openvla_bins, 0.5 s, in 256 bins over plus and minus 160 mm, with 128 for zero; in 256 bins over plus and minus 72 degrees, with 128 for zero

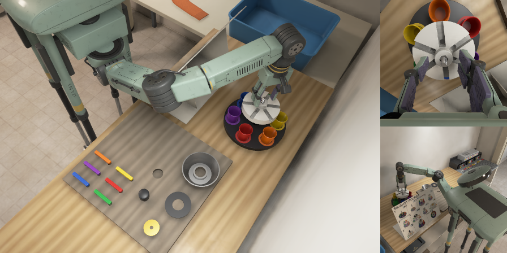R 252 -99 986, -4 53 85, -96 21 -17, 54. Base. Camera 1826, 4 -53 -85

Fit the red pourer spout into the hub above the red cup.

95 112 62 129 122 119 63 128 128 128
